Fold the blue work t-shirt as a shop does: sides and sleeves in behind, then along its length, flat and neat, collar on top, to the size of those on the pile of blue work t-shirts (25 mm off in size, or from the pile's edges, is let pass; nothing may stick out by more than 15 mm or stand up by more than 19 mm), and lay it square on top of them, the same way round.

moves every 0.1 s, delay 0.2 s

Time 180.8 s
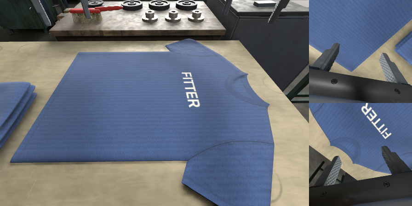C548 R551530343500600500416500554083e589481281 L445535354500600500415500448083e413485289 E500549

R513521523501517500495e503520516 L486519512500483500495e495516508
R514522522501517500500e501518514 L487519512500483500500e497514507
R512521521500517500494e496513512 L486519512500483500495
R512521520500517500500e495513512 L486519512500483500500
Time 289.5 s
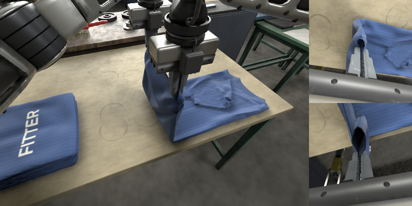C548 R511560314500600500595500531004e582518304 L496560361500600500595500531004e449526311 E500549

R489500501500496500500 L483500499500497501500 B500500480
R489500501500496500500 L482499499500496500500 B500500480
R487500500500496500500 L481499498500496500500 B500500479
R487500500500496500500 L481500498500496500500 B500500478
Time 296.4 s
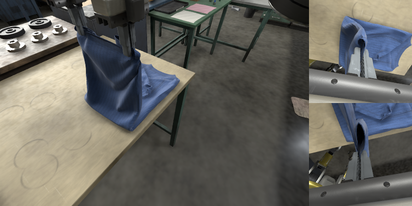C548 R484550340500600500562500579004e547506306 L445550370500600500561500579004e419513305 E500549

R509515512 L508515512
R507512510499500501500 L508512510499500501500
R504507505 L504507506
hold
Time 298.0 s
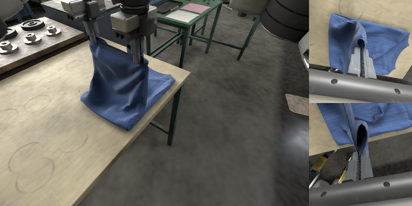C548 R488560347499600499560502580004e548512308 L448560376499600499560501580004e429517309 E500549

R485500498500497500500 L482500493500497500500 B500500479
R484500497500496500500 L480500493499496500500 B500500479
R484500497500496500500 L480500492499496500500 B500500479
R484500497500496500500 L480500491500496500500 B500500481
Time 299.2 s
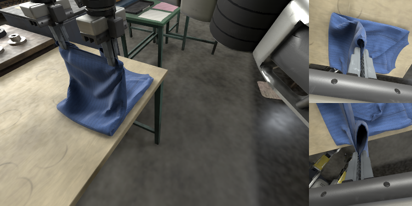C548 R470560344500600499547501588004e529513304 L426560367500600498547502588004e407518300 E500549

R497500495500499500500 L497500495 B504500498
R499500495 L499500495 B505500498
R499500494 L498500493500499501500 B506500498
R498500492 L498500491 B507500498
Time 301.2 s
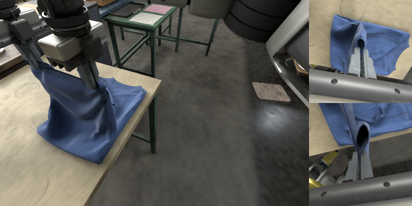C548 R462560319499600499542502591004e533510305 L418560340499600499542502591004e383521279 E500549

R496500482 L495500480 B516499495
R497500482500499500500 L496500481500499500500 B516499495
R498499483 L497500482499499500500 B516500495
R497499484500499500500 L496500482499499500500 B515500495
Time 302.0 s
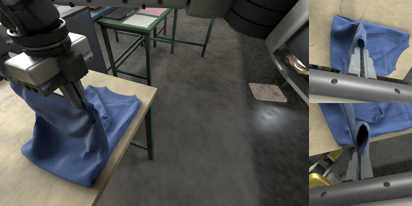C548 R459560304499600499539502592004e532508304 L414560323499600498539502592004e375523266 E500549

R498500487 L497500486 B512500496
R499500489500499500500 L497500488499499500500 B510500497
R498500490 L498500489 B509500497
R498500491500499500500 L498500489500499500500 B508500497
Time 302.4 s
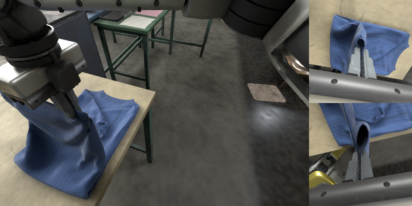C548 R458560298499600498538502592004e531508303 L412560316499600499538501593004e373524260 E500549

R499500492 L498500491 B507500498
R499500493 L498500493 B506500499
R498500494 L498500494 B504500499
R499500496 L499500496 B503500499
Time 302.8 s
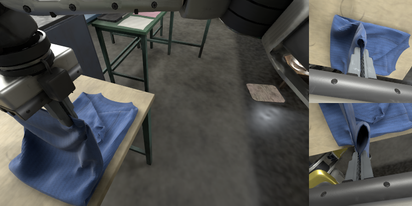C548 R457560294499600498537502593004e530507303 L412560312499600498537502593004e372524256 E500549

R500499498500499500500 L500499497
R500499499
L499500499500499500500
hold
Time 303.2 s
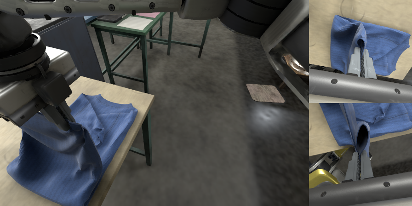C548 R457560292499600498536502593004e529507302 L411560310499600498537502593004e371525254 E500549

hold
hold
hold
hold
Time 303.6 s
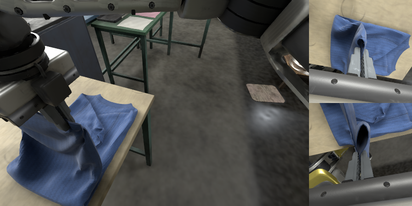C548 R457560292499600499536502593004e529507302 L411560310500600499536502593004e371525254 E500549

R501505505499500500500 L501505504499500500500
R502511510498499501500 L501511508498500501500
R503514513497500501500 L502514512497500501500
R504515513497500501500 L504514514497500501500
R505516514497500501500 L506515515497500502500
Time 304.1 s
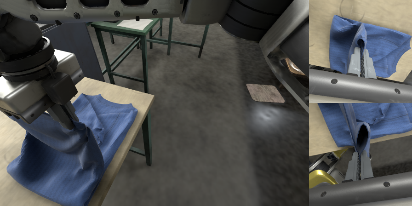C548 R457563295498600497535504594004e530509303 L411563312499600496536504593004e372525256 E500549

R506517516497500501500 L506517516497500502500
R507519518496500501500 L506519517497500501500
R507520520496500502500 L506520519497500501500
R507521520496500502500 L507521520496500502500
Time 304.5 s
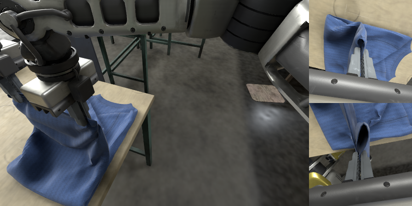C548 R460570301497600492535509593004e533514306 L414570319497600491535509593004e374526264 E500549

R507522521496500502500 L508522521496500502500
R507523521496500502500 L508523521496500502500
R508523521496500501500 L507522521496500502500
R508522521496500501500 L507522522497500501500
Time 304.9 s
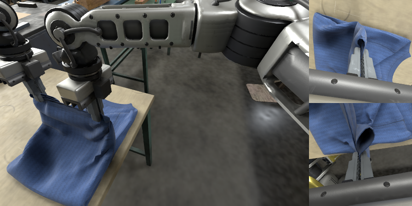C548 R463580310494599485535516592004e537522308 L417580328494599485535516592004e379528275 E500549

R508522521496500502500 L507522521496500501500
R507521521496500502500 L507521520496500502500
R507520520496500501500 L507520520497500502500
R506519517497500501500 L507519518497500501500
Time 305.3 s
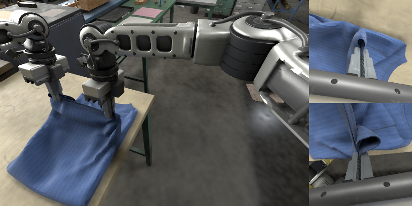C548 R466590320492597479535522591004e539529309 L420590337492597478535523591004e387531285 E500549

R506518516497500501500 L506518516497500501500
R506516515497500501500 L505516515498500502500
R505514514498500501500 L505515514498500501500
R504512512 L504512512
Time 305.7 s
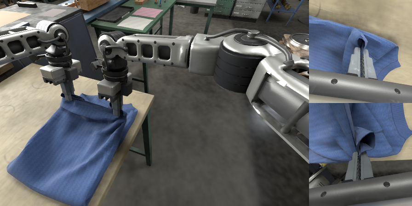C548 R469598328490596474534528590004e538535308 L423598345490596474534528590004e397535294 E500549

R503510509 L503509510
R501506505 L502506505
hold
L500500500
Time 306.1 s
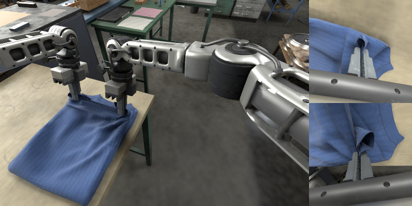C548 R471603332490596473534529589004e535539307 L425603350490596472534529589004e404538299 E500549

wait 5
R501500500
hold
hold
hold
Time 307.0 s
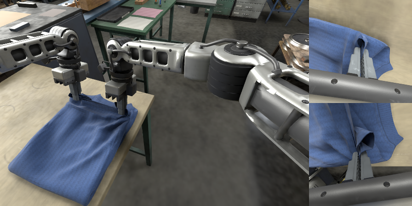C548 R471603332490596473534529589004e535539307 L425603350490596473534529589004e404538299 E500549

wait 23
R503502501498500501500 L501502502498500501500
R505505503496500502500 L503504503496500502500
R506506504495500502500 L505504504495500502500
R506505503495500502500 L504503504495500502500
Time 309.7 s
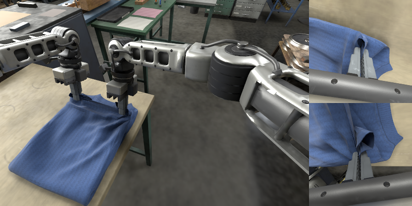C548 R472604333489595471534531589004e536539307 L425604350489595471533531589004e405538300 E500549

R506504502495500502500 L503503503496500502500
R505503502495500501500 L503503503496500502500
R504503503495500501500 L502502502495501502500
R504502503495499501500 L502502502495501502500
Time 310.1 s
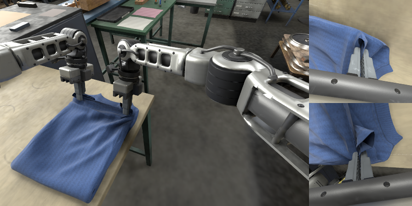C548 R474606334486592464533539586004e535542306 L427605352487592464532538587004e413540303 E500549

R503501502496500502500 L502501502495500502500
R502501502496500502500 L501500502496500502500
L501500501
L500500500499500501500
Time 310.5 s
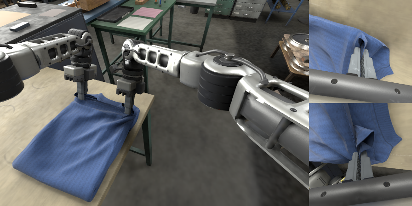C548 R476606335484589458532545583004e531544305 L428606353484589457532546583004e423541307 E500549

L500500500
hold
hold
hold
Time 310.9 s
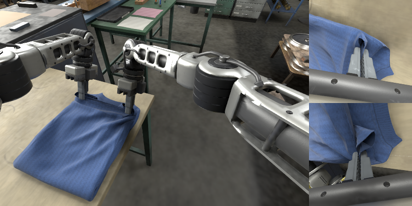C548 R476607336483588456531547583004e529544304 L428606353483588456531547583004e426542308 E500549

hold
R500500500499500500510 L500500501500500500510
R501499501
R501499501500500500500 L500499501
R500498501500500500508 L501498501500500500508
R500498501 L501498502
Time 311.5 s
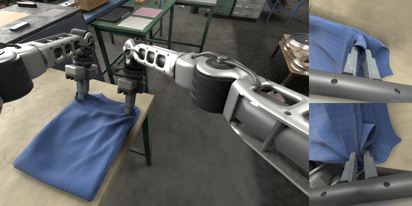C548 R476606336483588456531547582014e528544303 L428606353483588456531547583014e427542308 E500549

R500498501 L501498502
R501497502502500499500 L501496503501500499500
R501495503503500499503 L502495503503500499503
R502493505503500499500 L502494504503500499500
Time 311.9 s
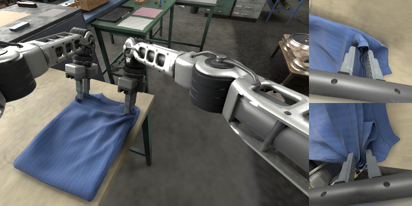C548 R476606336483588456531547582022e527543303 L428605354483588456531547583022e428541308 E500549

R502492506503500499500 L502492505503500498500
R502491506503500499500 L502491506503500498500
R502491505503500499504 L501490505503500499504
R502490504504500499500 L502489504503500499500
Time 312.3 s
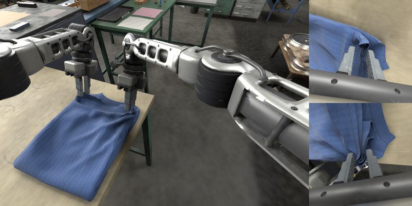C548 R477603338485590460532543585025e530541305 L429602356485590460532543584025e426539308 E500549

R501489503504500498500 L501489503504500499500
R500489501505500498500 L500490501506500498500
R499488499508500497500 L499490499508500497500
R499488497509500496500 L499488497509500496500
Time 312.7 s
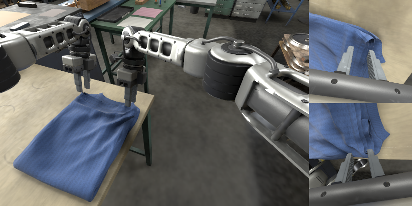C548 R477598340487593465533537587029e533538306 L430598358487593465533538587029e422537307 E500549

R499487495509500497500 L499487496509500496500
R498486494509500497500 L499487495509500497500
R498485493509500497500 L499486494509500497500e474491485
R497484492509500497500 L498485492509500496500e474489484
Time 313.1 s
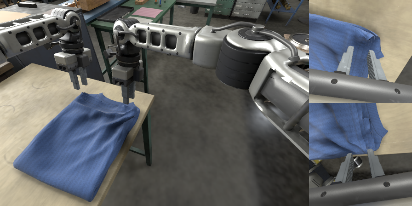C548 R477593339491597477534524591029e540533309 L430593357491597477535524591029e408533302 E500549

R497485492508500497500 L498486491508500496500e477492484
R498491495 L499492494
R499497498501500499500 L499497499
L500501501500500500500
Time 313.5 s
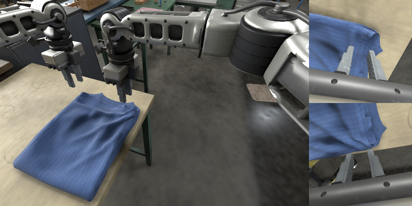C548 R476586336496600491535510593029e543526309 L429586353496600491535510593029e397529295 E500549

hold
hold
B499500500
B490500500
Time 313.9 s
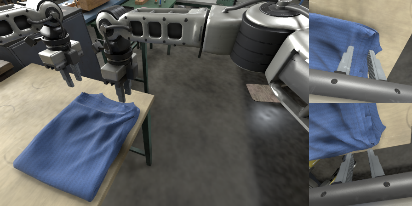C548 R476586335497600492535509593029e543525309 L429586353497600492535508593029e396529294 E500549

R500500500 B475500500
B461500500
B455500500
L500499499 B458500500
